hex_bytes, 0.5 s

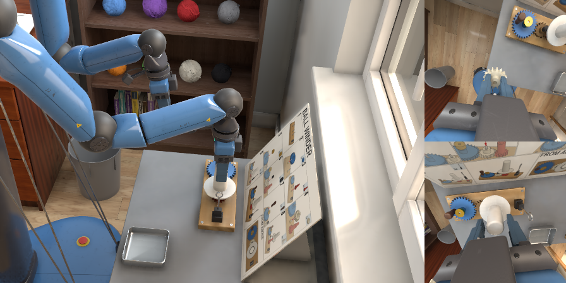R 80 990 1035, 0 100 0, 1 0 -100, 50. L -81 950 1228, 17 98 -5, 0 -5 -100, 21. Base. Camera 1124, 4 65 76, 100 -6 0

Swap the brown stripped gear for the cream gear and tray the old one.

7FF7F8A0C800800800768800800800800800800FF5800800800
